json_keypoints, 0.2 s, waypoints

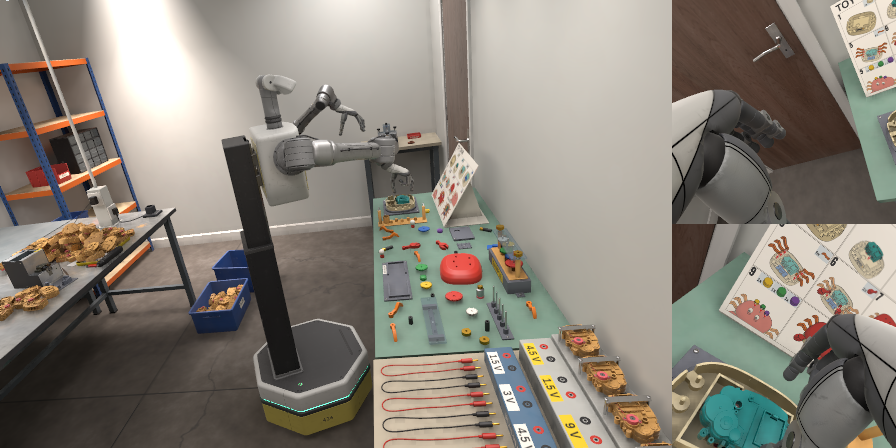R 643 187 96, 2 3 -100, 92 -39 1, 44, tips 12 10 134, 16 92 135, 7 47 80, -11 43 71. L 499 454 377, 0 0 -100, -100 0 0, 104, tips 9 10 133, 25 -112 135, 7 -113 135, -11 -113 131. Base. Camera -144 -1706 807, 20 90 -38, 95 -27 -15
{"right": {"points": [640.4, 183.9, 215.5, 613.0, 199.3, 95.4, 672.0, 174.7, 95.7], "thumb": [11.9, 9.5, 133.9], "index": [15.8, 92.3, 135.5], "middle": [7.0, 46.8, 79.6], "ring": [-10.8, 43.5, 71.3]}, "left": {"points": [499.3, 454.1, 497.4, 437.2, 453.8, 377.5, 560.9, 453.8, 377.2], "thumb": [8.8, 9.9, 133.1], "index": [24.9, -112.5, 134.8], "middle": [6.5, -112.6, 135.3], "ring": [-11.4, -113.2, 131.3]}, "base": [0.0, 0.0, 0.000]}

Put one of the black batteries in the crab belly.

{"right": {"points": [626.9, 163.6, 225.3, 598.0, 184.7, 105.1, 660.4, 147.8, 105.5], "thumb": [11.2, 3.7, 133.9], "index": [15.9, 98.3, 135.5], "middle": [7.0, 46.9, 79.0], "ring": [-10.8, 43.5, 71.4]}, "left": {"points": [499.3, 453.8, 497.5, 437.1, 453.6, 377.6, 560.8, 453.6, 377.3]}, "base": [0.0, 0.2, 0.000]}
